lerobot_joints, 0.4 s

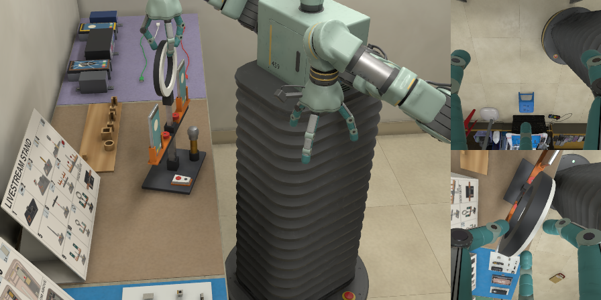R joints 122 39 -85 110 -105 131 76, 387 -168 1234, 0 0 -100, -69 72 0, 50, tips 0 -33 146, 28 17 147, -28 17 146. L joints 120 72 -81 127 -120 149 -90, 303 350 1189, 0 0 -100, 0 -100 0, 142, tips 0 82 147, 71 -41 147, -71 -41 147. Torso joints 405. Base. Camera 1103 1146 1959, -46 -67 -59, -82 57 -1
{"right_j1.pos": 121.7, "right_j2.pos": 38.7, "right_j3.pos": -85.0, "right_j4.pos": 110.3, "right_j5.pos": -104.8, "right_j6.pos": 130.7, "right_j7.pos": 75.7, "right_grip.pos": 35, "right_thumb_x.pos": 0.0, "right_thumb_y.pos": -32.8, "right_thumb_z.pos": 146.4, "right_index_x.pos": 28.4, "right_index_y.pos": 16.7, "right_index_z.pos": 146.5, "right_middle_x.pos": -28.1, "right_middle_y.pos": 16.5, "right_middle_z.pos": 146.4, "left_j1.pos": 120.1, "left_j2.pos": 72.5, "left_j3.pos": -81.3, "left_j4.pos": 126.6, "left_j5.pos": -119.5, "left_j6.pos": 149.1, "left_j7.pos": -89.5, "left_grip.pos": 100, "left_thumb_x.pos": 0.0, "left_thumb_y.pos": 82.0, "left_thumb_z.pos": 146.6, "left_index_x.pos": 71.1, "left_index_y.pos": -41.0, "left_index_z.pos": 146.5, "left_middle_x.pos": -71.1, "left_middle_y.pos": -41.0, "left_middle_z.pos": 146.5, "t1.pos": 404.7, "forward.pos": 0.0, "left.pos": 0.0, "turn_left.pos": 0.0}

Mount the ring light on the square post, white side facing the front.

{"right_j1.pos": 127.2, "right_j2.pos": 38.0, "right_j3.pos": -85.3, "right_j4.pos": 107.1, "right_j5.pos": -103.0, "right_j6.pos": 135.1, "right_j7.pos": 71.9, "right_grip.pos": 35, "right_thumb_x.pos": 0.0, "right_thumb_y.pos": -33.2, "right_thumb_z.pos": 146.3, "right_index_x.pos": 27.9, "right_index_y.pos": 16.5, "right_index_z.pos": 146.7, "right_middle_x.pos": -27.7, "right_middle_y.pos": 16.4, "right_middle_z.pos": 146.0, "left_j1.pos": 120.1, "left_j2.pos": 72.5, "left_j3.pos": -81.3, "left_j4.pos": 126.6, "left_j5.pos": -119.5, "left_j6.pos": 149.2, "left_j7.pos": -89.5, "left_grip.pos": 100, "left_thumb_x.pos": 0.0, "left_thumb_y.pos": 82.0, "left_thumb_z.pos": 146.6, "left_index_x.pos": 71.1, "left_index_y.pos": -41.0, "left_index_z.pos": 146.5, "left_middle_x.pos": -71.1, "left_middle_y.pos": -41.0, "left_middle_z.pos": 146.5, "t1.pos": 404.7, "forward.pos": 0.0, "left.pos": -0.1, "turn_left.pos": 0.0}
